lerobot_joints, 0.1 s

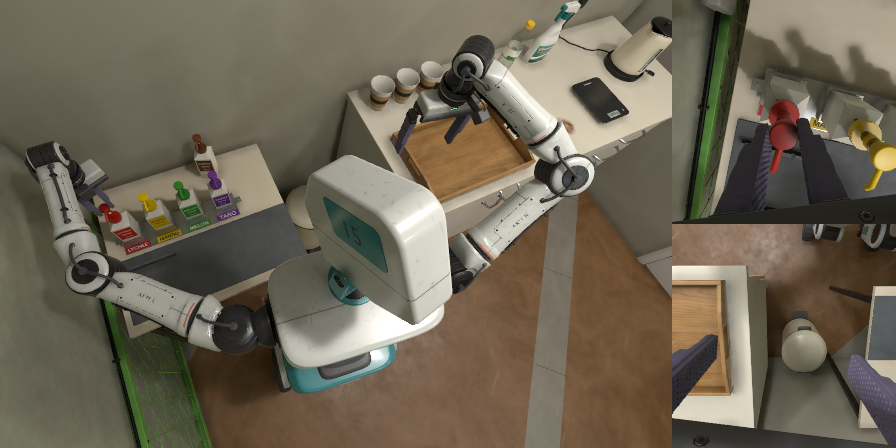R joints 156 49 -119 94 -48 111 -137, 360 -289 521, 0 0 -100, 0 100 0, 128. L joints 89 57 -83 47 85 -94 -159, 526 564 229, 0 0 -100, 52 -86 0, 26. Torso joints 401. Base. Camera -61 159 1231, 34 -22 -91, -29 -95 12
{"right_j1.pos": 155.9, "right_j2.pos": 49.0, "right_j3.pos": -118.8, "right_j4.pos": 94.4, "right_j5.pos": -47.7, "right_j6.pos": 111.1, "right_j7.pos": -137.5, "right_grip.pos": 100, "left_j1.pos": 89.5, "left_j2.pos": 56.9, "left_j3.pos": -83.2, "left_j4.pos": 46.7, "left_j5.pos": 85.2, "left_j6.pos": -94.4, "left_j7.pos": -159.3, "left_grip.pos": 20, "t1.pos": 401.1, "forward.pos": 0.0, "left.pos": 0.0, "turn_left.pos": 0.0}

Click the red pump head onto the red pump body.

{"right_j1.pos": 155.7, "right_j2.pos": 48.8, "right_j3.pos": -118.8, "right_j4.pos": 94.2, "right_j5.pos": -47.7, "right_j6.pos": 111.0, "right_j7.pos": -137.5, "right_grip.pos": 100, "left_j1.pos": 88.3, "left_j2.pos": 56.7, "left_j3.pos": -83.1, "left_j4.pos": 46.2, "left_j5.pos": 85.4, "left_j6.pos": -93.4, "left_j7.pos": -159.5, "left_grip.pos": 11, "t1.pos": 401.0, "forward.pos": -0.2, "left.pos": 0.0, "turn_left.pos": 0.0}
